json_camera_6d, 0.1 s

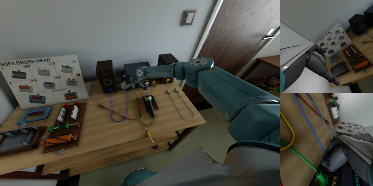R -99 -23 706, -11 32 94, -96 21 -18, 0, tips 21 38 105, 19 52 108, 7 45 63. L -478 23 133, 0 68 73, 39 67 -62, 96, tips 15 12 123, 21 -106 124, 4 -106 125. Base. Head -23 47. Camera 531, 0 -68 -73
{"right": {"position": [-0.099, -0.023, 0.706], "rotation": [0.252, 0.925, -0.283, -0.961, 0.206, -0.184], "gripper": 0.000, "thumb": [0.021, 0.038, 0.105], "index": [0.019, 0.052, 0.108], "middle": [0.007, 0.045, 0.063]}, "left": {"position": [-0.478, 0.023, 0.133], "rotation": [0.920, -0.288, 0.268, 0.393, 0.675, -0.625], "gripper": 0.096, "thumb": [0.015, 0.012, 0.123], "index": [0.021, -0.106, 0.124], "middle": [0.004, -0.106, 0.125]}, "base": [0.000, 0.000, 0.000], "head": [-0.405, 0.821]}

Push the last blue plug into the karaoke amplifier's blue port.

{"right": {"position": [-0.100, -0.035, 0.713], "rotation": [0.240, 0.932, -0.273, -0.964, 0.196, -0.178], "gripper": 0.000, "thumb": [0.019, 0.052, 0.098], "index": [0.022, 0.037, 0.098], "middle": [0.007, 0.045, 0.062]}, "left": {"position": [-0.479, 0.022, 0.135], "rotation": [0.919, -0.288, 0.268, 0.393, 0.673, -0.626], "gripper": 0.096, "thumb": [0.015, 0.012, 0.123], "index": [0.021, -0.106, 0.124], "middle": [0.004, -0.106, 0.125]}, "base": [0.000, 0.000, 0.000], "head": [-0.402, 0.820]}
